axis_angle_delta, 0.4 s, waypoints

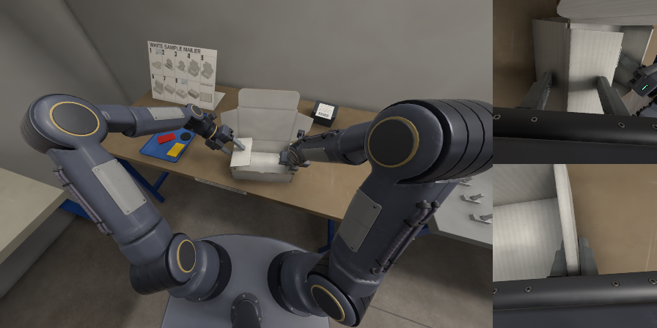R 481 -138 22, 41 -1 -91, -4 -100 0, 10. L 485 94 84, 3 -67 -74, -2 -74 67, 61. Base. Head 6 54. Camera 44 8 614, 58 6 -81, 10 -99 0

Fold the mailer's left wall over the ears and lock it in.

right position: 0.1 -0.2 -0.8; rotation: -0.32 -0.94 -0.08 1.2; gripper: 0.8
left position: -0.2 -0.1 -1.1; rotation: 0.90 -0.42 0.11 19.0; gripper: 4.0
base: 0.0 0.0 0.0
